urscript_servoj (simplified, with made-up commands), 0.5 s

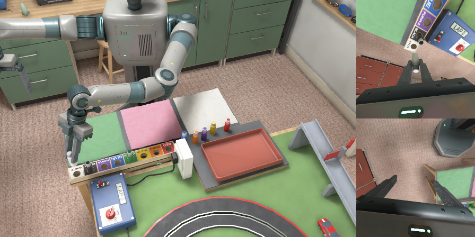R joints 124 77 -96 110 -73 113 -145, 449 -502 232, 0 0 -100, 0 100 0, 128. L joints 89 -11 -70 57 67 -84 27, 732 -229 142, 32 -26 -91, 62 79 -1, 25. Torso joints 558. Camera 1424 136 1130, -66 4 -75, 4 100 1
right: servoj([2.1586, 1.3489, -1.6681, 1.9116, -1.2795, 1.9723, -2.5265])
right: rq_move(0)
left: servoj([1.5579, -0.1934, -1.2236, 0.9948, 1.1714, -1.4647, 0.4787])
left: rq_move(206)
set_torso([0.558])

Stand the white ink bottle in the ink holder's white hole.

right: servoj([2.1596, 1.3483, -1.6675, 1.9100, -1.2783, 1.9735, -2.5270])
left: servoj([1.4904, -0.1958, -1.2791, 0.9944, 1.1383, -1.3925, 0.4896])
left: rq_move(213)
